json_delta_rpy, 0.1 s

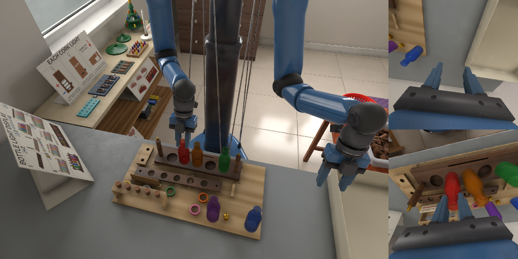R 395 -55 144, 26 0 -97, 0 100 0, 25. L 506 432 242, 20 0 -98, 0 100 0, 50. Base. Camera 936 157 855, -65 -20 -74, -26 96 -3

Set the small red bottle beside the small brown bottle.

{"right": {"grip": 0.43}}
